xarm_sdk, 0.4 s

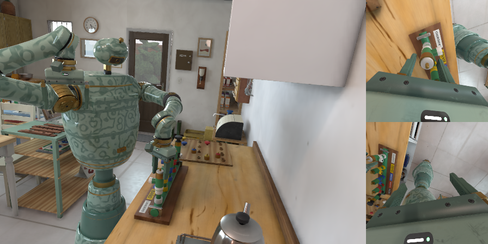R 252 -331 442, 0 0 -100, -50 -87 0, 110. L 488 -99 184, -1 -1 -100, -99 13 1, 52. Base. Camera 999 -735 619, -53 80 -26, 82 57 8
right.set_servo_cartesian([251.6, -331.3, 441.9, 179.9, 0.0, -29.7])
right.set_gripper_position(850)
left.set_servo_cartesian([488.0, -98.7, 184.0, 179.6, -0.4, -97.4])
left.set_gripper_position(405)
base.move(0.0, 0.0, 0.0)

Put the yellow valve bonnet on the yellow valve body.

right.set_servo_cartesian([251.7, -331.4, 442.0, 179.9, 0.0, -29.7])
left.set_servo_cartesian([488.2, -91.0, 211.7, 179.5, 0.1, -74.8])
base.move(-0.1, 0.1, 0.0)
